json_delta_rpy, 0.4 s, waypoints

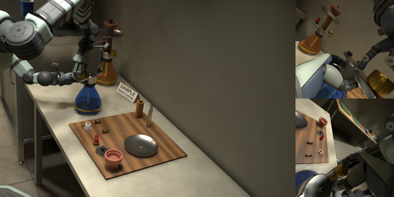R 404 -228 203, -1 -1 -100, -99 -11 1, 56, tips 13 4 104, 20 73 106, 5 73 105, -8 33 55. L 466 -236 156, -2 -100 0, -100 2 -1, 50, tips 14 -5 104, 18 -68 105, 4 -68 105, -10 -66 103. Base. Camera -751 -937 834, 84 28 -46, 39 -91 15

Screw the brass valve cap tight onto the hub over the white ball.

{"right": {"position": {"x": 2.6, "y": -1.1, "z": 2.0}, "rotation": {"roll": 0.2, "pitch": 0.0, "yaw": 49.2}, "index": {"index_x": 0.1, "index_y": 0.2, "index_z": 0.0}, "middle": {"middle_x": 0.0, "middle_y": 0.2, "middle_z": 0.0}, "ring": {"ring_x": 0.0, "ring_y": 0.0, "ring_z": 0.1}}, "left": {"position": {"x": 3.3, "y": 2.4, "z": -5.6}, "rotation": {"roll": 0.8, "pitch": 0.5, "yaw": 0.8}, "grip": 0.44, "thumb": {"thumb_x": 1.3, "thumb_y": -37.5, "thumb_z": -8.9}, "index": {"index_x": -2.0, "index_y": 18.0, "index_z": -3.0}, "middle": {"middle_x": 0.0, "middle_y": 10.0, "middle_z": -2.0}, "ring": {"ring_x": 1.0, "ring_y": 5.0, "ring_z": -1.0}}, "base": {"forward": 0.0, "left": -0.3, "turn_left": 0.0}}
